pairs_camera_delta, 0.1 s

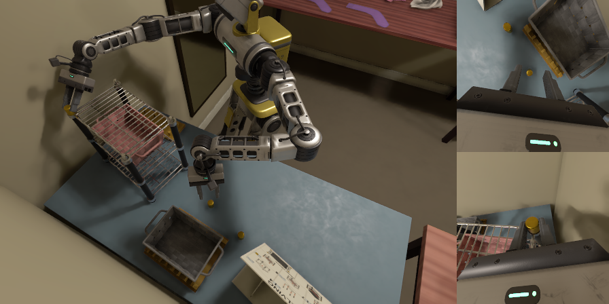R -567 -160 907, -32 94 8, -91 -33 24, 25. L -66 147 873, 5 76 65, -99 9 -4, 44. Base. Camera 986, -2 -57 -82

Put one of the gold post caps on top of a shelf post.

R: position x=+0 y=+3 z=+4 rotation rx=+0.2 ry=+0.2 rz=-0.2 grip=-25 | L: position x=-1 y=+1 z=+0 rotation rx=+0.1 ry=+0.1 rz=-0.1 | base forward=+0 left=+0 turn_left=+0.0
